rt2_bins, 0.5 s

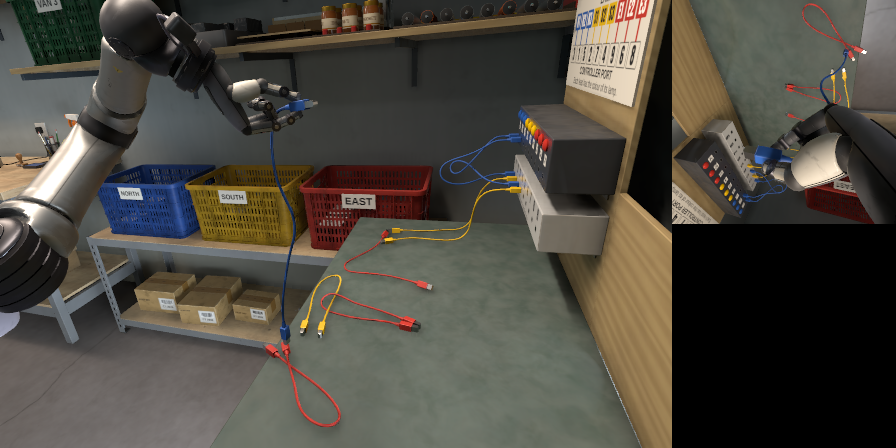R 250 -513 470, 50 -86 -4, 5 8 -100, 3, tips 12 28 104, 14 48 106, 6 38 53, -9 36 47. Base. Camera -259 -699 521, 89 25 -39, 23 -97 -7

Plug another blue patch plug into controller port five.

0 128 128 128 128 128 128 255 128 128 128 128 128 128 128 128 128 128 128 128 128 128 128
